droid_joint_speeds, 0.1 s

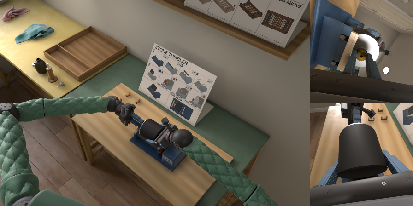R joints 78 35 -78 116 -103 46 -4, 703 123 107, 21 77 -60, 98 -15 16, 96. L joints 89 63 -103 103 4 59 -4, 717 217 107, -16 -99 0, 21 -4 98, 23. Torso joints 466. Base. Camera -13 -311 1248, 57 35 -74, 52 -86 0

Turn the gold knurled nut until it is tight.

[0.01, 0.00, 0.01, 0.00, 0.02, 0.01, 0.00, 0.21, -0.22, 0.00, 0.27, -0.01, -0.06, 0.01, -1.85, 0.85, -0.013, 0.000, 0.000, 0.00]
